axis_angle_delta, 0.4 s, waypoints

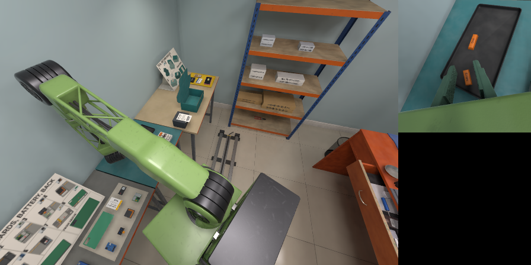R 793 -1 55, 58 -45 -68, -60 -80 1, 36. Base. Camera -12 137 992, 40 -48 -78, -77 -64 0

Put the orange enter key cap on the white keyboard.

position: 0.1 0.5 -1.4; rotation: 0.45 -0.27 0.85 0.4
base: 0.0 0.0 0.0
